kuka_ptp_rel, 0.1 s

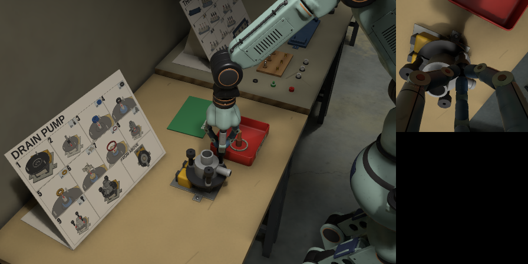R joints -36 25 103 -7 46 -142, 384 289 131, 0 0 -100, -100 -5 0, 7, tips 0 -12 146, 10 6 146, -10 5 146. Torso joints 272. Base. Camera -73 1094 976, 42 -63 -65, -83 -56 1

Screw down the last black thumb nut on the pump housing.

PTP_REL {A1 0.05, A2 0.39, A3 0.11, A4 -0.01, A5 -0.48, A6 -6.51}
GRIP(7.8)
